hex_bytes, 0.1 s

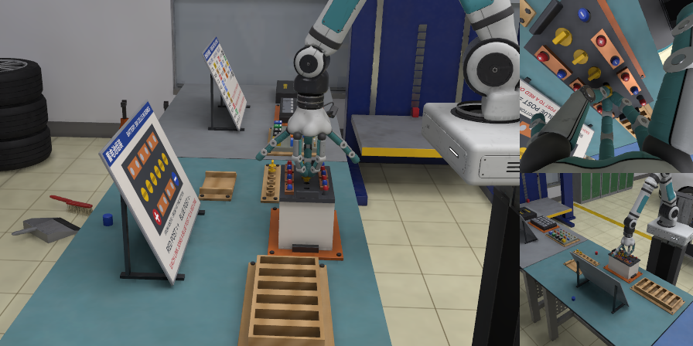R 117 511 1429, 0 100 0, -4 0 -100, 5, tips 0 -5 146, 113 -37 129, 7 12 146, -6 11 146, -113 -37 129. Base. Camera 684, 0 34 94, 100 -1 0

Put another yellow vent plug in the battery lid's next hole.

8017FD82A800800800FFF800800800800800800800800800800800800800800800800800800
